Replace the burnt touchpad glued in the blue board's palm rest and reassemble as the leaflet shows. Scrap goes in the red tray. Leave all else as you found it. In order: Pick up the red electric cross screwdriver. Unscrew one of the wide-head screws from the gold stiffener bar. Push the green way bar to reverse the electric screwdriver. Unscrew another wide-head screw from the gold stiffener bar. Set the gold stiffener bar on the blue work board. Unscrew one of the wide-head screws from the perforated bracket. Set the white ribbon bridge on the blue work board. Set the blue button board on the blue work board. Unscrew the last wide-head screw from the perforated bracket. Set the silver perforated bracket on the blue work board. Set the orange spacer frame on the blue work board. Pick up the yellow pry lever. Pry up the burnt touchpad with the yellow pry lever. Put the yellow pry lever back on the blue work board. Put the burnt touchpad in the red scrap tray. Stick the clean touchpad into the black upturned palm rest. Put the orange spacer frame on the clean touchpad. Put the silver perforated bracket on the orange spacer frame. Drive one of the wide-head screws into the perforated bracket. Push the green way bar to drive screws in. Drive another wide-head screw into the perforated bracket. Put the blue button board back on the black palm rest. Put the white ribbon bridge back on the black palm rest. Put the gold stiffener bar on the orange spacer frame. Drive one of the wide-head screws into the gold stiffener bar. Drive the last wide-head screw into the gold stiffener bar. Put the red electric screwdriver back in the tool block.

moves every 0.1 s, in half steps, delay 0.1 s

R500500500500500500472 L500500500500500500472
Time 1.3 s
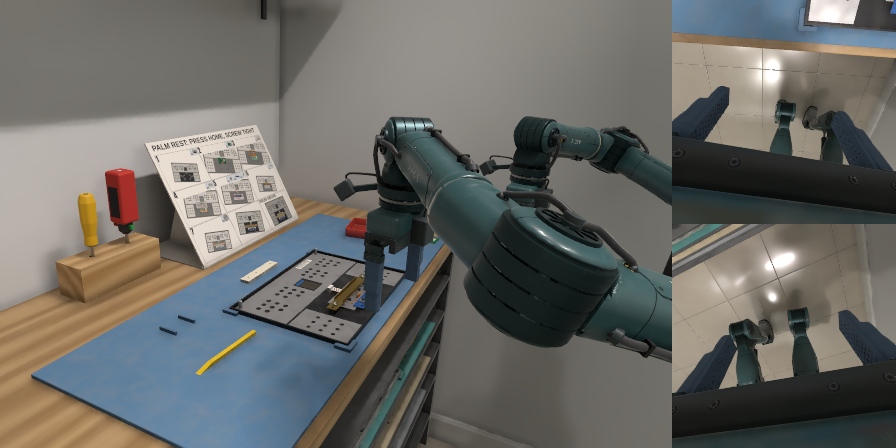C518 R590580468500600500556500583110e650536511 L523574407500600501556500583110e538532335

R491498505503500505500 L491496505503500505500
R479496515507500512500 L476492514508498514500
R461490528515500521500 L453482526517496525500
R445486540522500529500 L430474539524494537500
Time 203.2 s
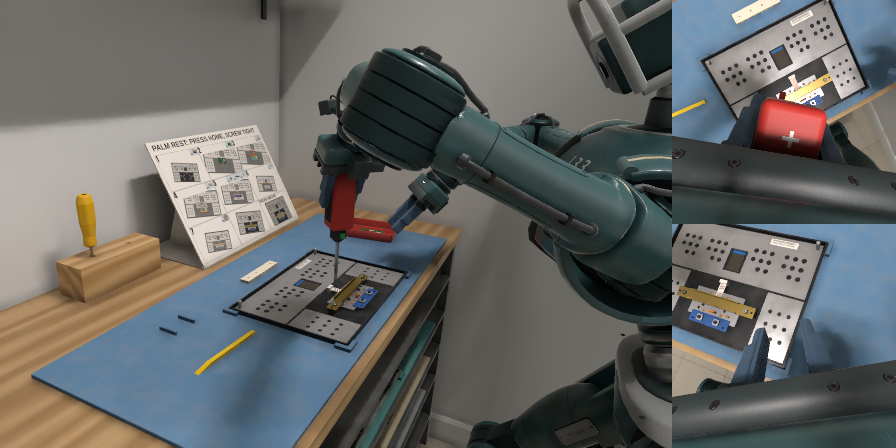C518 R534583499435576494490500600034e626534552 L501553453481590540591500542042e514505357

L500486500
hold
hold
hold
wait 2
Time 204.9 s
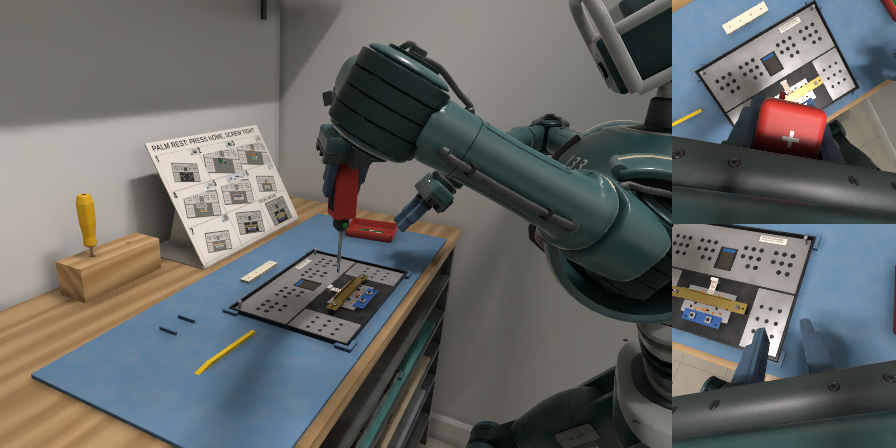C518 R539583504435576498498500600034e635534550 L503552460485590541594500535042e509505364

B501507450
B501508443
B502509436
B502509431
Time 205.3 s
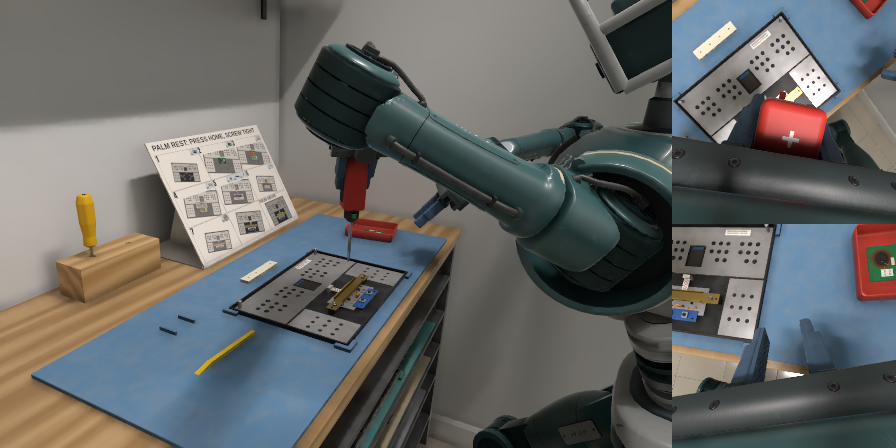C518 R551583512435576508512500599034e650534545 L509552474491590542598500521042e502505375

B502509427
B502510423
B502511419
B503511418
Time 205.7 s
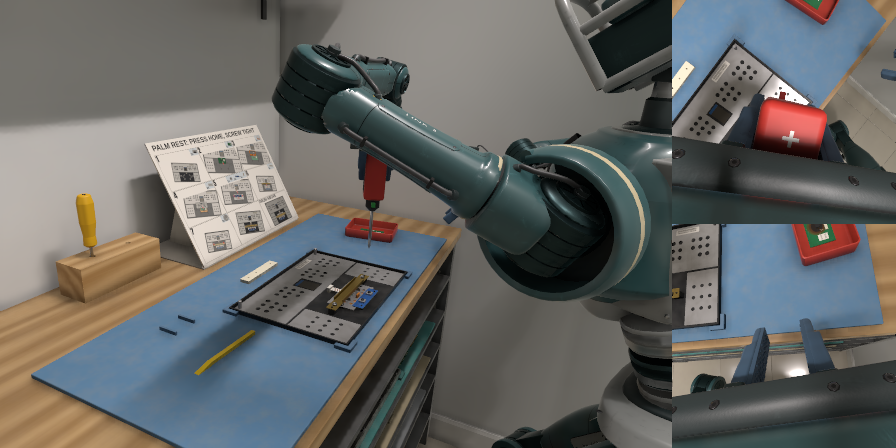C518 R574583522439576524537500593034e680534527 L524552496502590543600500496042e492505404

B503511417
B502511418
B502511419
B502511421
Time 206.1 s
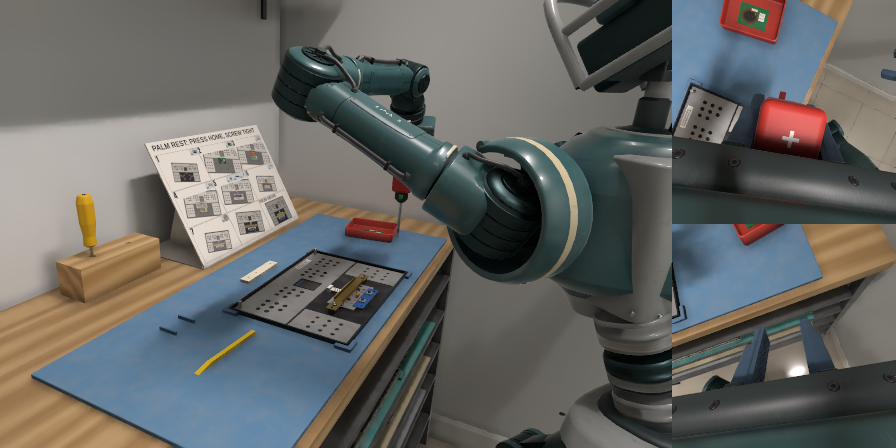C518 R598583526447576538558500581034e702534504 L543552513512590542596500471042e489505432

B502510424
B502509428
B502509433
B502508439
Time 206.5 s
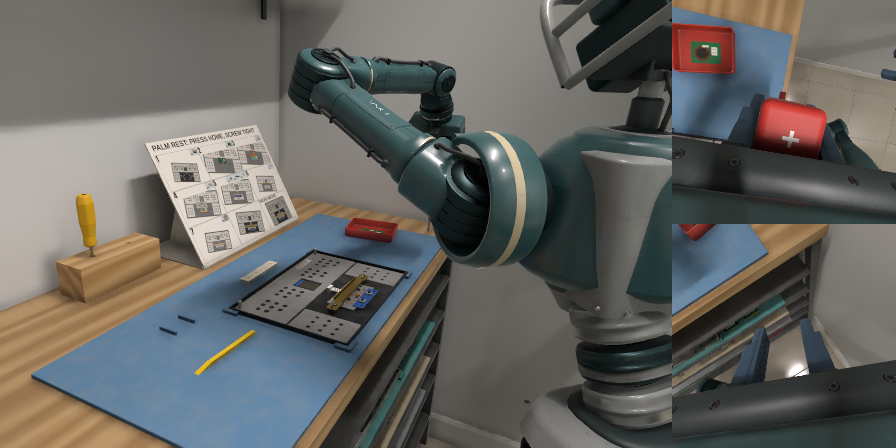C518 R617583525455576548573500568034e714534486 L561552522520590539589500453042e492505451

L499498498 B501507446
B501506452
B501506460
B501505469
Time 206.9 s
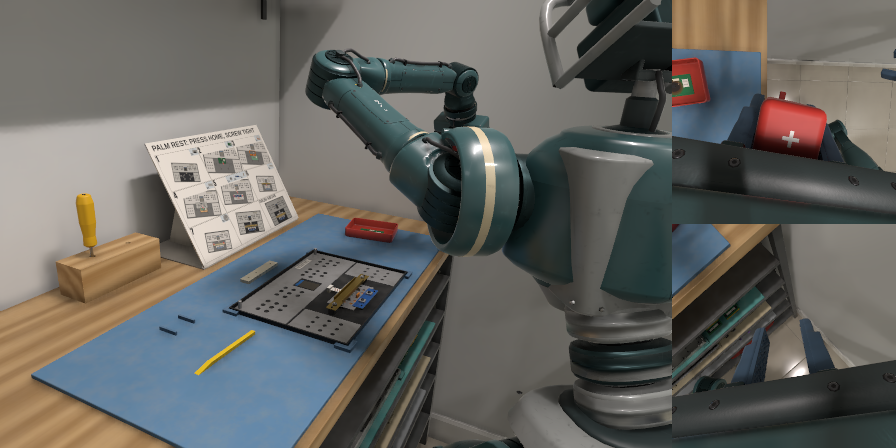C518 R633583520464576555584500555034e723534463 L577552528526590535579500439042e498505472

B501503477
B500501486
hold
hold
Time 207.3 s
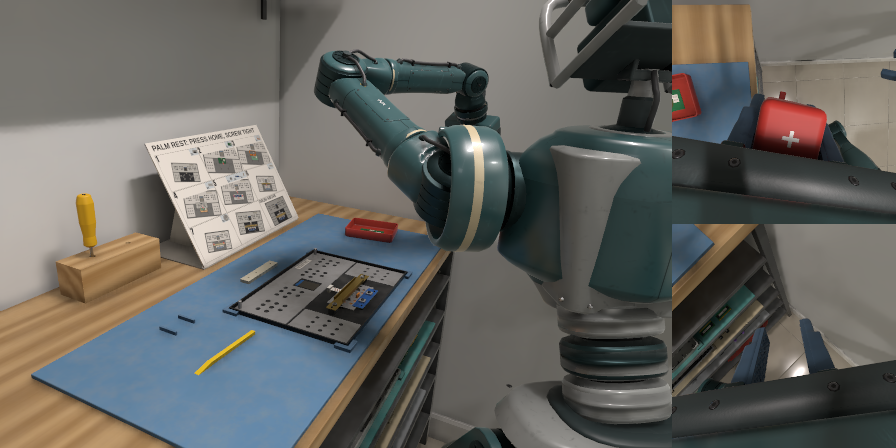C518 R638583519466576556586500551034e725534458 L582552529528590533576500435042e500505476

hold
hold
hold
R500500500500500500536 L481498495500494500500
L458498488500488500500
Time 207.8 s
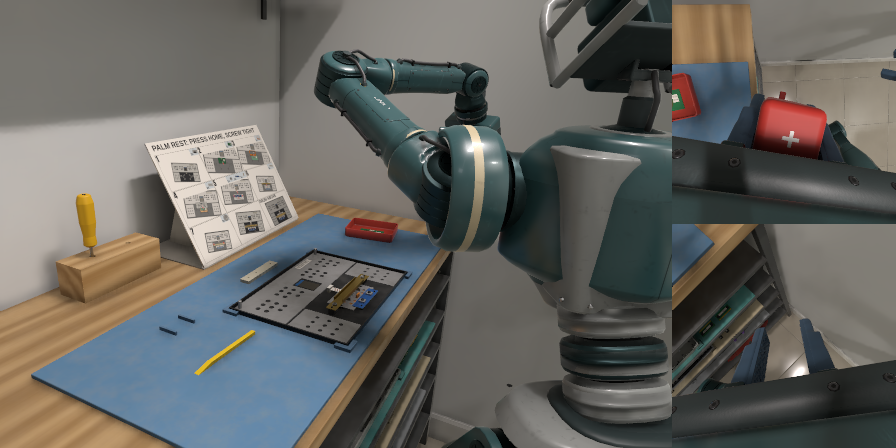C518 R638583519466576556586500551034e725534457 L582552529528590533577500436042e499505476

L428496480500480500500
L403496474500474500500
L387494469500468500500e426514430
L378496467498466501500e428518422
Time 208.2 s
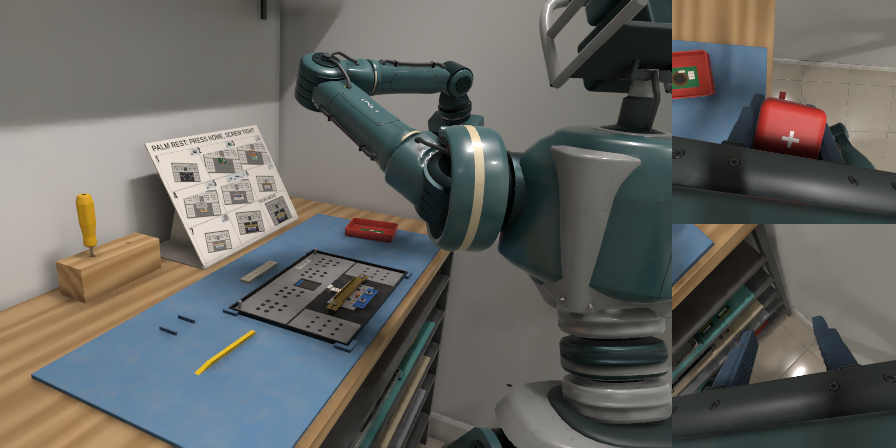C518 R638583519466576556586500551068e725534457 L565552524522590538586500449042e486508464

L377496466498464501500e434526420
L377496466500464500500e438538418
L375496465500464500500e444546417
L375496465498464501500e452552419
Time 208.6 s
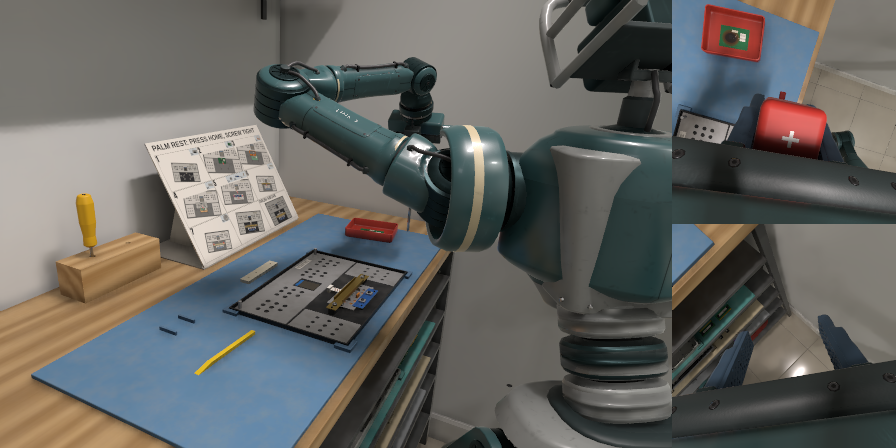C518 R638583519466576556586500551070e725534457 L539551516512590542596499473042e472516446

L375494465498464501500e460556421
L376496464498464501500e469556423
L375496465498464501500
L375496465498464501500
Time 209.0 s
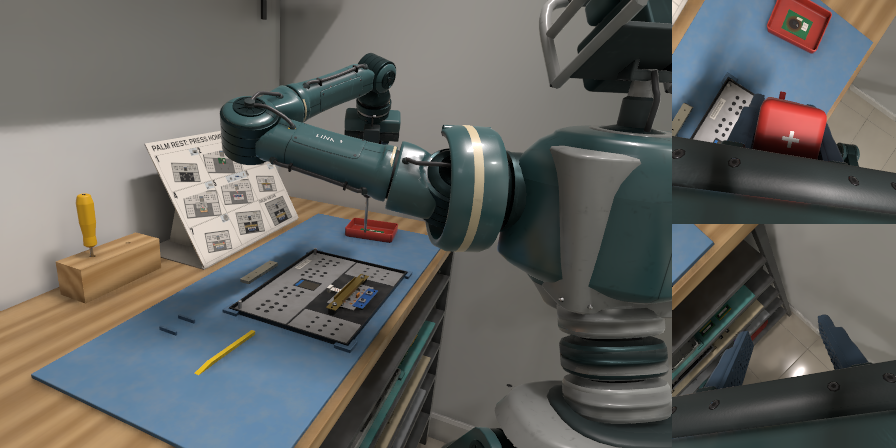C518 R638583519466576556586500551070e725535457 L512551508501590543600499500042e465528429

L375494465501464502500
L376494464501464502500
L375494462498464501500
L374496463498464501500
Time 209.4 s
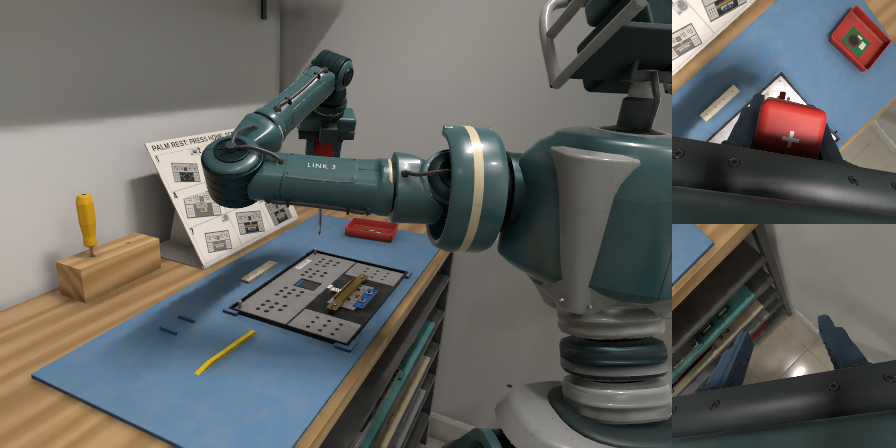C518 R638583519466576556586500551070e725535457 L486551500490590542597499526042e464540418

L375494465501466502500
L374494463501464502500
L375494462498464501500e503522482
L375494462498464501500e503518489
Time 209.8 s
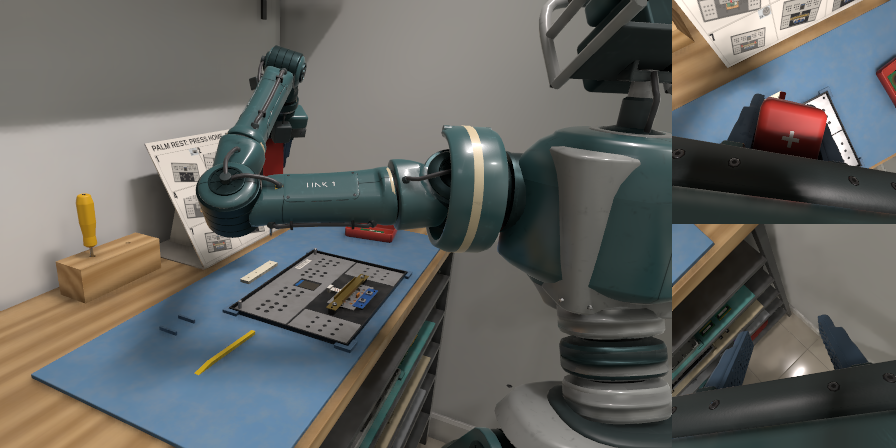C518 R638583519466576556586500551070e725535457 L462550493481590539588498547042e464545413

L375494462500464500500e501508495
L374494461498464501500e500500500
L375494462499464503500e499494505
L376492464499464503500
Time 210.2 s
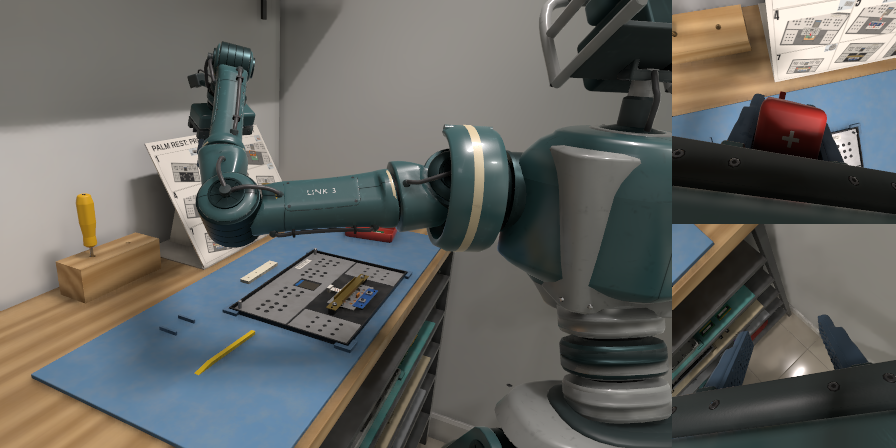C518 R638583519466576556586500551070e725534457 L432550483471591531571498571042e465547412

L378492463501464502500
L384492464501466502500
L403492469499472503500
L427492478499480503500
